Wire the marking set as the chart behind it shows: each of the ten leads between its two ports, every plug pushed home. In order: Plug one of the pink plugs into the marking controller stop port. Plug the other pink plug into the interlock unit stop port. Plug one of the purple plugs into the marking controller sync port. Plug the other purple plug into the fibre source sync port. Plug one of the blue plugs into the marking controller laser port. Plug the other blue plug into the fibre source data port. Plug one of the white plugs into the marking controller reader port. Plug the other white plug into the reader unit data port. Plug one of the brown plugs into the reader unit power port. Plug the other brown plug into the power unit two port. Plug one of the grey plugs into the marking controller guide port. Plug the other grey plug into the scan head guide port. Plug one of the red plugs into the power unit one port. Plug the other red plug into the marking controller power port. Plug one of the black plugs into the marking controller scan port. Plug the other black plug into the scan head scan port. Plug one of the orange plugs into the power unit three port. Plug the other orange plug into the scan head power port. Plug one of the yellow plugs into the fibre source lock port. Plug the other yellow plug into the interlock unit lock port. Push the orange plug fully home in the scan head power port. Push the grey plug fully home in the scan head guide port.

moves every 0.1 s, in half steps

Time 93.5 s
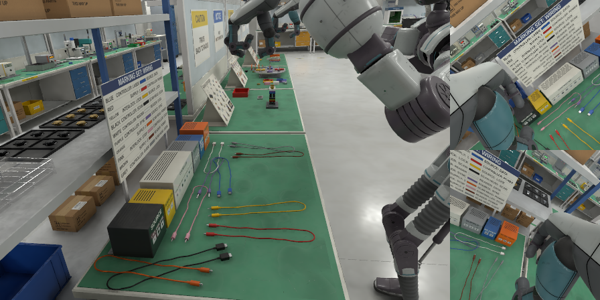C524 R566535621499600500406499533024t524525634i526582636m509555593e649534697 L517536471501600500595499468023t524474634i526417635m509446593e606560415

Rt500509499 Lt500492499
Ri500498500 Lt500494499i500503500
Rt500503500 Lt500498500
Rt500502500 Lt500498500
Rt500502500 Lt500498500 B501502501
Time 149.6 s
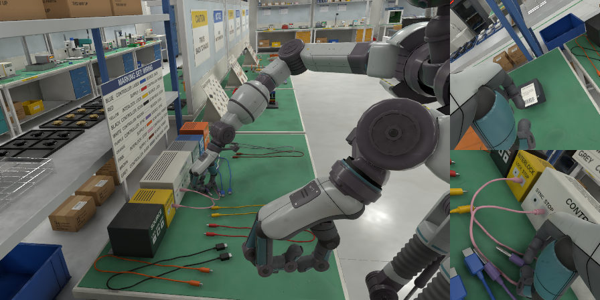C524 R471673534499600500415499448000t524544633i527569636m509555592e574553593 L521598340500600500600500503009t524463633i526420635m509446593e641554275

Rt501505498i501495498m500499496
Rt501507497i501494497
R500500500t500503499i500497499m500500496
R500492500m500500496e505502504
R500482500m500500496e511504509
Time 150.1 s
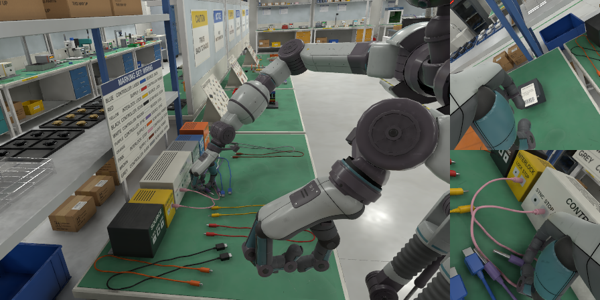C524 R471673534499600500415499448000t524546632i528567635m509554588e574554593 L521598340500600500600500503009t524463633i526420635m509446593e641554275

R500464500m500500496e520500515
R501450498500504500500t500503499m500500496e518488514
R505446493500514500500m500500496e521484517
R508448486501526498500i501497499m500501497e523492518
R511456483501536498500i501496499m500501497e525508519
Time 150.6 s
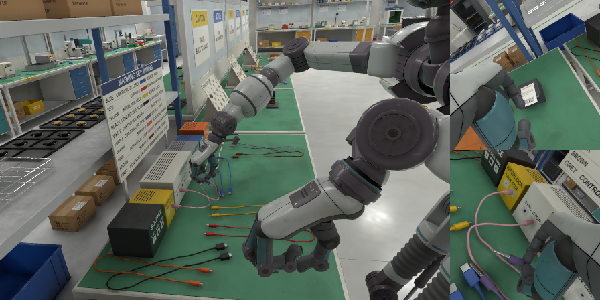C524 R473662533500600500410500456000t524546632i528567635m509554581e580552597 L521598340500600500600500503009t524463633i526420635m509446593e641554275

R511462478500546500500t501504499i501496498m500501498e527532518
R514478476500554500500t501505498i501495497
R515482474502562501500t501506498i501494497
R515488469502566501500
R516494466502568501500e469528475
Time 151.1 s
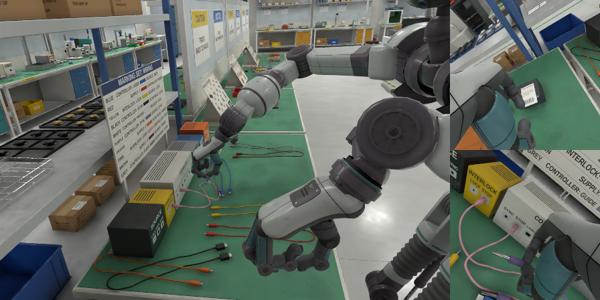C524 R476655526500600500400500504000t524547632i528567635m509555579e582560598 L521598340500600500600500503009t524463633i526420635m509446593e641554275

R517498464502566501500e459520468
R519498464502566501500e451518461
R521502465501566498500e445522454
R519500464501568496500e442522446
R519502464503566497500e440524441
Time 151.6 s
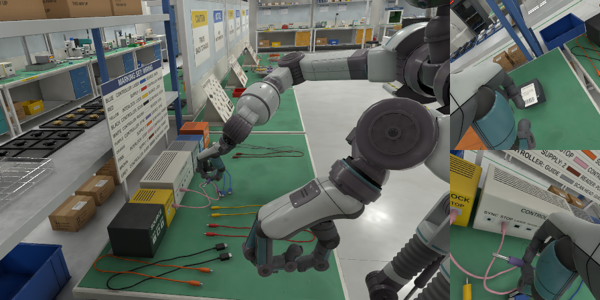C524 R480654519499600499417500555000t524547633i528566635m509555579e571566589 L521598340500600500600500503009t524463633i526420635m509446593e641554275

R518500462503566497500e439520437
R519504463501566496500e438514434
R518498462501568496500e441516433
R519500464503568497500e447526433
R517504464503566497500e452530431
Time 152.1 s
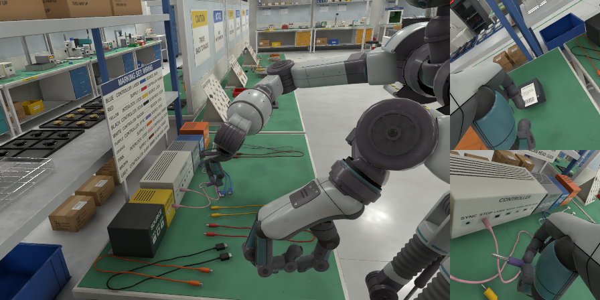C524 R485653509499600500469500595000t524547633i528566635m509555579e558571574 L521598340500600500600500503009t524463633i526420635m509446593e641554275

R512506464505566498500e447504427
R508510464508564497500e440476420
R503514467512560496500e437462414
R494520472515550495500e445470411
R487524480517538496500e453482414
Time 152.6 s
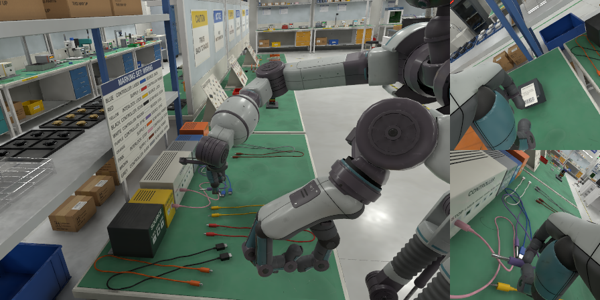C524 R486656502500600508522493597000t524547633i528566635m509555579e544568554 L521598340500600500600500503009t524463633i526420635m509446593e641554275

R485522490517522496500e464488429
R488520497514508497500e476494447
R491510501509502499500e488494471
hold
hold
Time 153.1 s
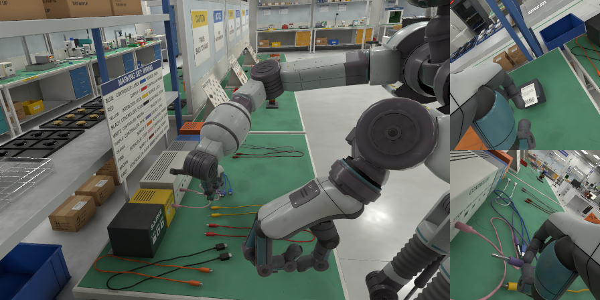C524 R483660501503598518532482593000t524547633i528566635m509555579e539566543 L521598340500600500600500503009t524463633i526420635m509446593e641554275

hold
hold
hold
R488504502e497494492
R477506504499502502500e492488484
